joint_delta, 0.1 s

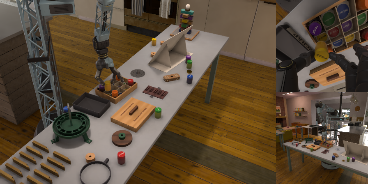R joints 57 70 8 130 16 -29 -81, 329 -314 134, 8 -13 -99, 98 20 5, 36, tips 0 -32 176, 30 94 176, 0 28 178, -30 95 176. Torso joints 860. Base. Camera 184 -1881 1194, 18 79 -59, 98 -21 1

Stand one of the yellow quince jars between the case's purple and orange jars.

R490509504501505492506485t500508498i500500500m500489497r500500500 B500500500
